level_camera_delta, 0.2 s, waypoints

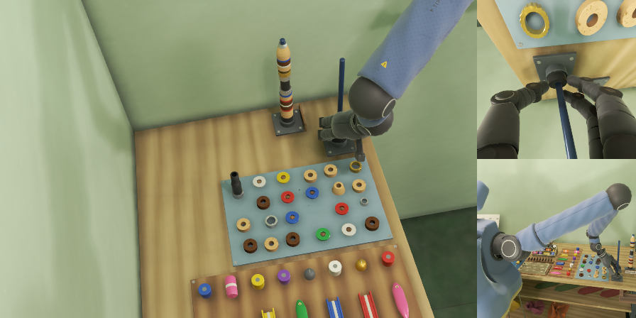R 133 1176 945, -18 82 55, -98 -18 -6, 25, tips 0 -25 176, 15 28 179, -15 17 176. Base. Camera 1220, -9 80 60, 99 11 0

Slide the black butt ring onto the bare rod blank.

R500500500500500500509t500495500i500504500m500507501 B500500500
